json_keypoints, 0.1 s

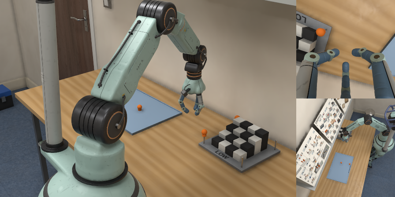R 537 188 132, 0 0 -100, 14 99 0, 33, tips 0 -25 146, 21 13 146, -21 12 146. Base. Camera -469 -856 897, 53 72 -44, 80 -60 -3
{"arm": {"points": [536.9, 188.7, 252.0, 533.1, 161.9, 132.1, 540.4, 214.8, 131.9], "thumb": [0.0, -25.0, 146.0], "index": [21.4, 12.5, 146.1], "middle": [-20.8, 12.4, 146.1]}, "base": [0.0, 0.0, 0.000]}

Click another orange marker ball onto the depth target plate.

{"arm": {"points": [512.8, 234.8, 244.0, 507.9, 208.1, 123.9, 516.4, 262.7, 124.1], "thumb": [0.0, -25.7, 146.2], "index": [22.5, 13.3, 146.4], "middle": [-21.9, 13.2, 146.4]}, "base": [0.0, 0.3, 0.000]}
